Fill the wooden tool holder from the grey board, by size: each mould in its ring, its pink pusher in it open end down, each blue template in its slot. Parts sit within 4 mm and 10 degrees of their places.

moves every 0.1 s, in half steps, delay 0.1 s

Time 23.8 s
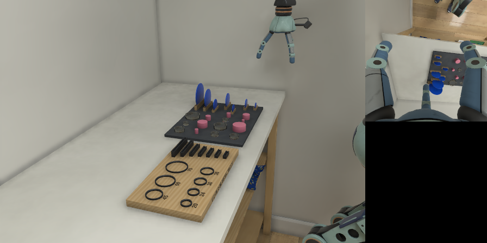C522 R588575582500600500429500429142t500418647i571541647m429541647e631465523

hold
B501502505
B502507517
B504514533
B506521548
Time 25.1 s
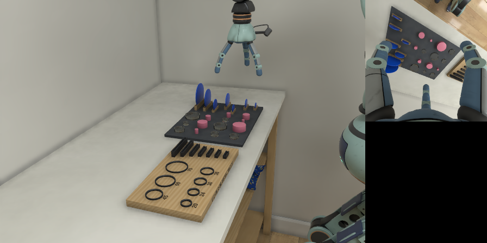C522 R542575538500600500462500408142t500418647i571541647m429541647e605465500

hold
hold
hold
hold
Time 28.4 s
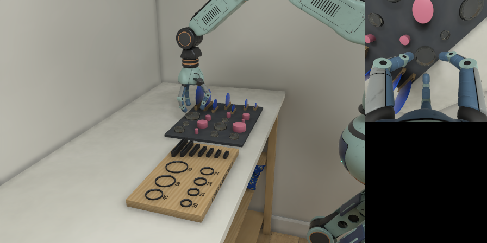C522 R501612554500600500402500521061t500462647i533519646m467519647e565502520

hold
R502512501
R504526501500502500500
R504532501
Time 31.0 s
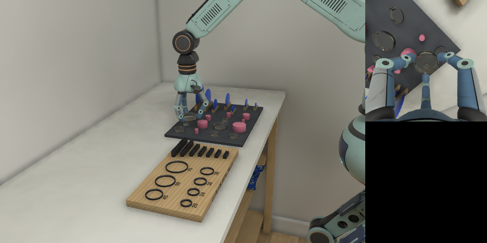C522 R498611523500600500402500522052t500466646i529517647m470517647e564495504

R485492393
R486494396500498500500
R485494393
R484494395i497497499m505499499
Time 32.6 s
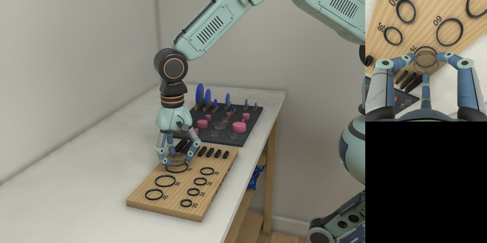C522 R488613456500600500402500521052t500466646i530517647m470517647e557501474

hold
R502508501
R503514503
R502516501
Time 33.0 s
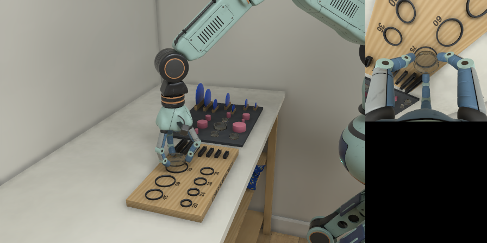C522 R489614456500600500402500521052t500466646i530517647m470517647e557501474

R500516500
R500514500
R500508500i497499499m503498499
R500504500t500501500i499500500m501499500
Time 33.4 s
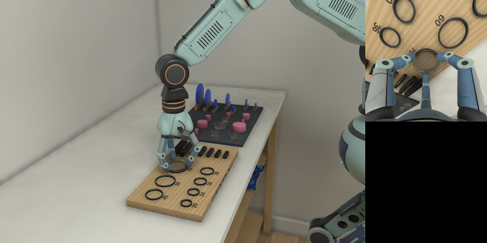C522 R489617456500600500402500521052t500466646i530517647m470517647e556503473

Rt500499500i501501500m499501500
Rt500497500i503501500m498501500
Ri502501500m498501500
hold
R500498500
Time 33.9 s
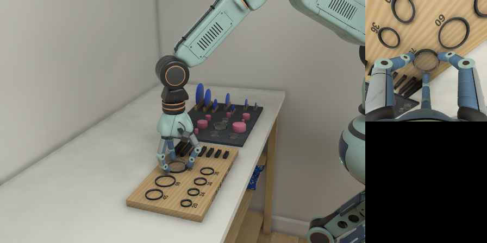C522 R489618456500600500402500521057t500463646i532518647m468518647e556503473

R500488500
R503478503i499500500m501500500
R512472520500494500500t500504500i495498499m505497499
R524474543500488500500t500503500i497499500m502499500
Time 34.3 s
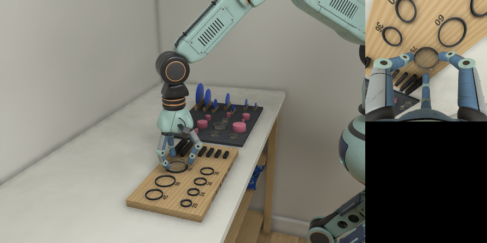C522 R490613458500600500402500519056t500464646i531518647m469518647e558499475

R534480565500484500500t500503499i495498499m505498499
R541488582500484500500t500500501i500500501m500501500
R544494587501484498500t500499500i501500500
R546498586501484498500
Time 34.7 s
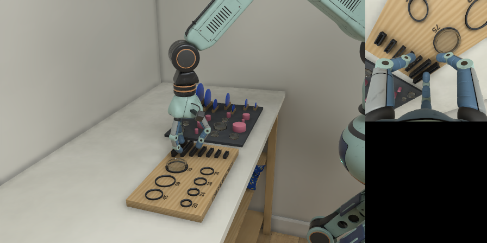C522 R498610475499600500400499507051t500466647i529517647m472517646e564491483

R546498586498484499500
R546498588498484499500m499500500
R546500588501482498500
R546500586503482500500
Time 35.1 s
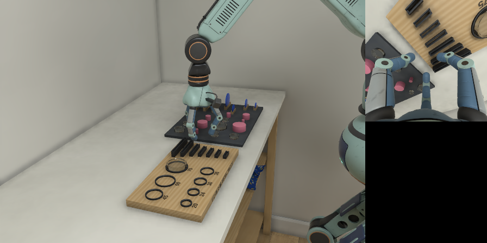C522 R508610495500600499400500494052t500465646i530517646m471517646e570486493

R546500586501484498500
R546498586501484498500
R544500584501484498500
R544504584500484500500
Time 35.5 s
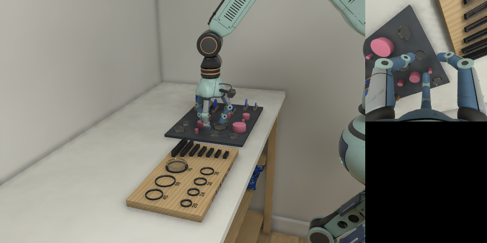C522 R518610514500600500402500481053t500465646i530517646m470517646e575483501

R539508575500486500500
R532510558501486498500
R518516534501488498500
R507522514
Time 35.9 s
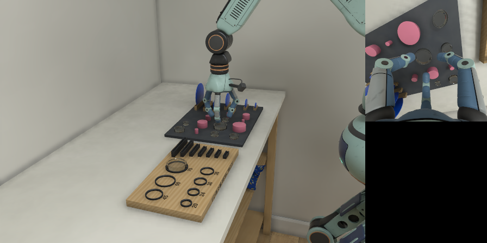C522 R525613527500600499404500471053t500465646i530517646m470517646e577483507

R500516503
R500504500502498501500
R500500500
hold
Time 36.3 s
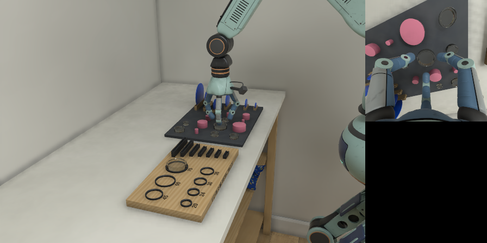C522 R525615527500600500405500469053t500465646i530517646m470517646e576484508

hold
R498508499
R500518500500498500500
R500522500
